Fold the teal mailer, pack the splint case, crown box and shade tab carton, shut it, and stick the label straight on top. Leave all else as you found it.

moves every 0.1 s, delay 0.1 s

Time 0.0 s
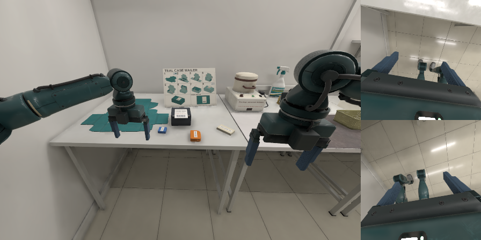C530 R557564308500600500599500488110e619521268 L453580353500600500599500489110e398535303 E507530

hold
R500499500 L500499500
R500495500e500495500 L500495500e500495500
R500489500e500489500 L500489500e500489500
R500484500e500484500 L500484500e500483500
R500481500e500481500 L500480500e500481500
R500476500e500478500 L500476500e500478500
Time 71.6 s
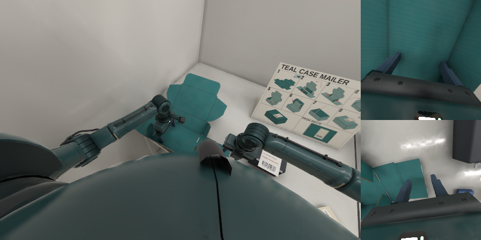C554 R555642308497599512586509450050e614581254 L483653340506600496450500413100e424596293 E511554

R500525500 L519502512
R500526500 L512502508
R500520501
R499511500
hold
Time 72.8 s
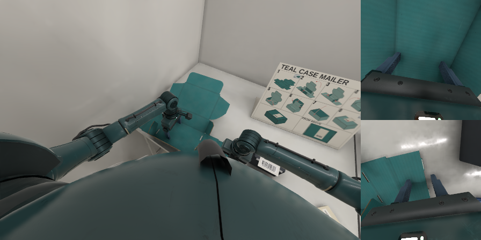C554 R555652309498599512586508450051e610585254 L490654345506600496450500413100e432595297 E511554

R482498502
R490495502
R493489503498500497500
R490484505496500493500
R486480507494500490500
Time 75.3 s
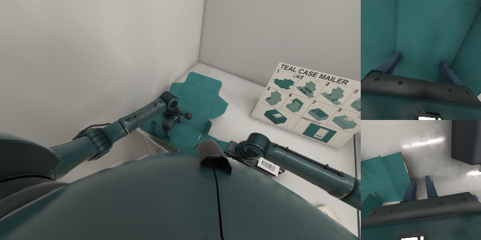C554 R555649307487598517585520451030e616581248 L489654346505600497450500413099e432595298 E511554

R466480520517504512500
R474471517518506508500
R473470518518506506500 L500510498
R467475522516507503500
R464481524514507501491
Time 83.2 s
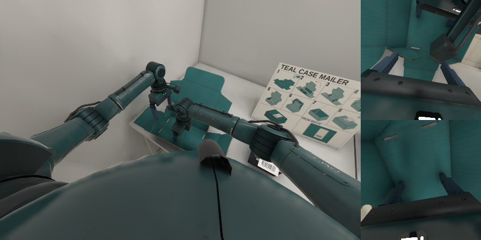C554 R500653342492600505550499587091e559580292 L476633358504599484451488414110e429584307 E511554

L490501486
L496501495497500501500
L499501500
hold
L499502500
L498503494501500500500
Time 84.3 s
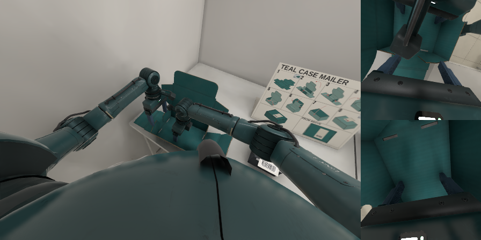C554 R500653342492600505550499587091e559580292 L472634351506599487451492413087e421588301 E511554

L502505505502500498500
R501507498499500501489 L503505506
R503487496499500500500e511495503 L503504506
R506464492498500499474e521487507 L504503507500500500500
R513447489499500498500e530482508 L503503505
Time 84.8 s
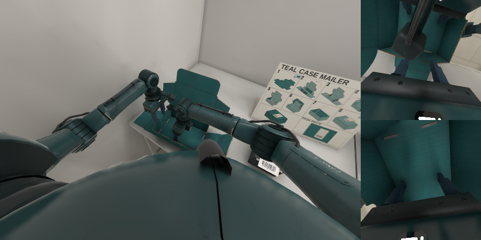C554 R500651341492600505550500587080e561579292 L473635352509599490451495413052e421588300 E511554

R522447483498502497468e534483505 L503504503
R531454478497509497500 L502504502
R537462475496517497500
R544473473497529497500
R548481472497540498500
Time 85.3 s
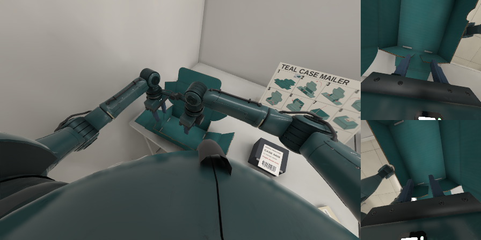C554 R512627331497600502559500581040e578572293 L474635354509599490451496413052e422587302 E511554

R551486472498546499500
R551488472498547499500
R552493472501546501500e547502460
R554498473504544504500e550499451
R555503475507543505500
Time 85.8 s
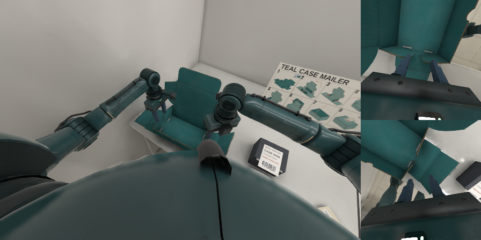C554 R537619317498600503598501518040e602574278 L474635354509599490451496413052e423587302 E511554

R553507476509541506500
R544517480509535506500
R534530485507527506500
R518545492505515506500
R506552498504506506500
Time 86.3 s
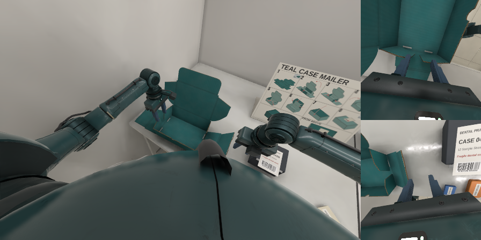C554 R562628305494598521586516452040e623573245 L474635354509599491451496413052e422587302 E511554

R499536500
R499514500
hold
hold
L502499502498501501528
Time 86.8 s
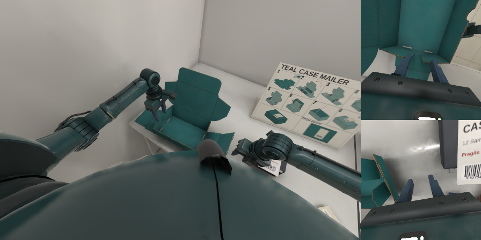C554 R563640305490597524585521451040e622575242 L474635354509599491451496413052e422587302 E511554

L503496504497501502494
L504499504499500501500
L502505502
L500507501501500499500
L500508501
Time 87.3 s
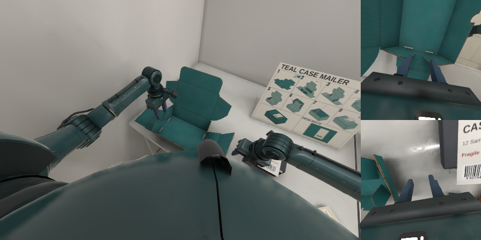C554 R563640305490597524585521451040e622575242 L475635356508599490450495413045e424587303 E511554

L501509501
R500501501 L501510501500500500500
hold
L500510500
hold
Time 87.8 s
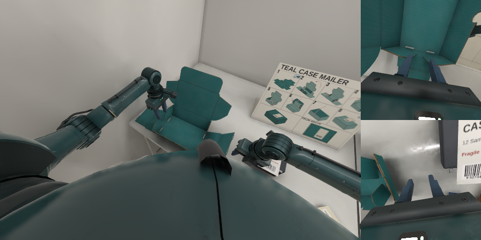C554 R563640305490597524585521451040e622575242 L475635356509599491450497413044e424587303 E511554

hold
hold
L501512500499500501493
L501514500499500501483
L501513500
L501511500499500500492
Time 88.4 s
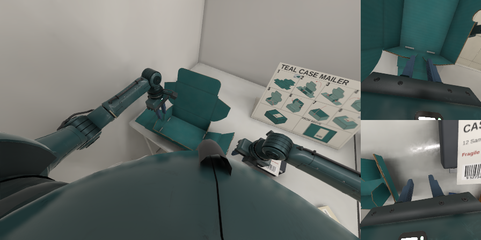C554 R563640305490597524585521451040e622575242 L475636356509599491450497413025e424587303 E511554

L501512500
hold
hold
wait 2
R487508513503500506510
R475514524507500512500
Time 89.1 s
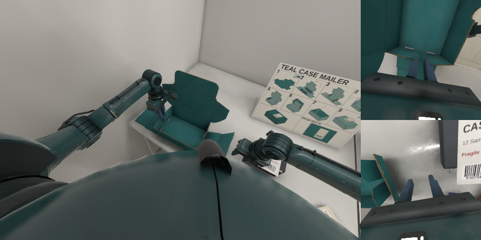C554 R562640306490597524585521451041e621576243 L475638356509599491450496413015e425587303 E511554

R468509526509500513500e489514506
R468496522510501511500e491511505
R470482519513503509500
R472476518515506506500
R468476521516507503500
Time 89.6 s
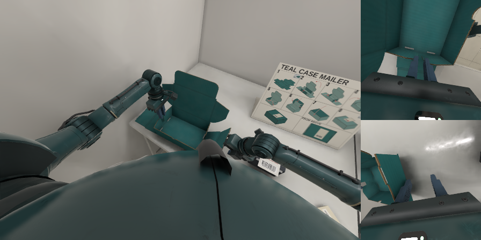C554 R548640316473588539578544455049e617582244 L475638356509599491450496413015e425587303 E511554

R463482524514507500500
R462492525512507498500
R464501524509507495511e459528520
R471510519503505488500
R478512515498503484500
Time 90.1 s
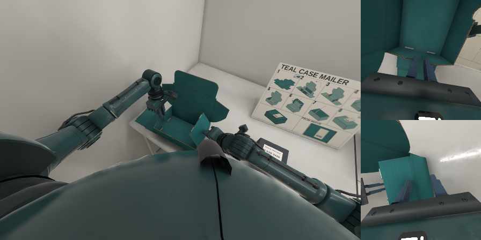C554 R529633328482576563573553457057e597597253 L475637357509599491450496413015e425587303 E511554

R487510508497501487500
hold
hold
hold
L500508499
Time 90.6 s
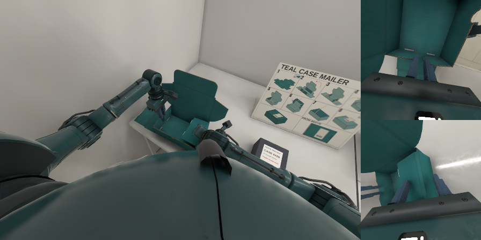C554 R524636331494579562579541455060e590599258 L476638357509599491450496413015e425587303 E511554

hold
hold
R499505503496500495500
R498507506493500489500
R497506509491500486500
R497506508491500486487
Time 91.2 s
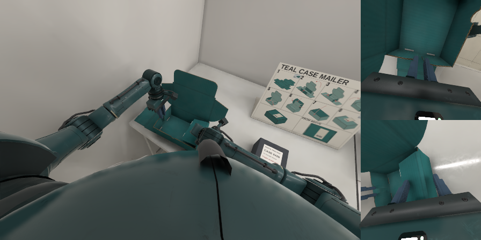C554 R523637333504583556583528452060e584599263 L476638357509599491450496413015e425587303 E511554

R500513504491500486500
R503521500491500486477
R506524498491500485500
R506522497492499486487e484497511 L500508499
R508516496
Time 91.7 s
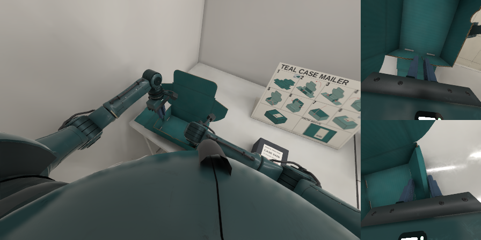C554 R525646333526586543587498450029e574598271 L476638357509599491450496413015e425587303 E511554

R508509496500500501481
R507505497
hold
R501502500500500500496
hold
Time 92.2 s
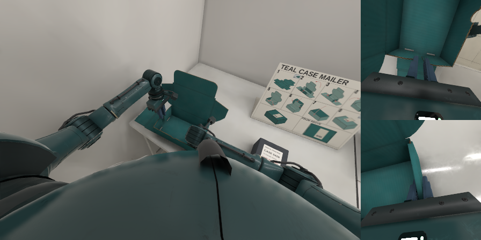C554 R527648332525586543587499450009e577598269 L476638357509599491450496413015e425587303 E511554

R500502501
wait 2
R500503501500501500496
R500511501
R500519501500500500495
R500520500
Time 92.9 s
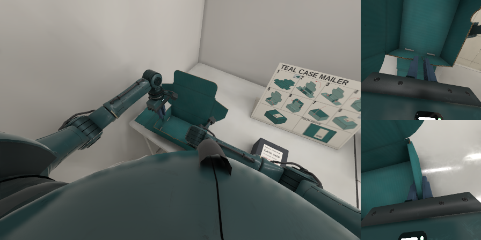C554 R527648332526586544587500450009e576599269 L476638357509599491450497413015e425587303 E511554

R500519500
R501514500499501501509
R500514500499500501527
hold
hold
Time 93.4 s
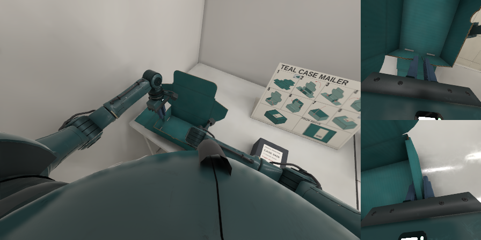C554 R527650332524587543587501450023e576599268 L476638357509599491450497413015e425587303 E511554

hold
R503508501501501498500
R503501501
R503493501
R501492502
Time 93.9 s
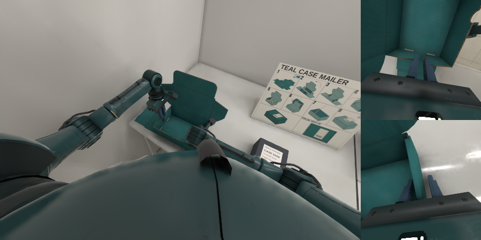C554 R527650331524588542587500450036e577599268 L476638357509599491450496413014e425587303 E511554

hold
hold
hold
R500503501500500500472 L499494499
R500504501 L499482499
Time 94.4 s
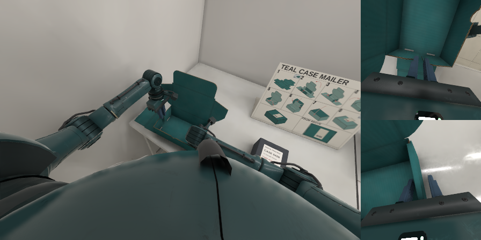C554 R527648332525587543586500450036e576599268 L476638356509599491450496413014e425587303 E511554

R500503500 L500483501
L500492500
hold
R502501499 L499499498500498501533
R512501492e514499495 L492492485504487505500
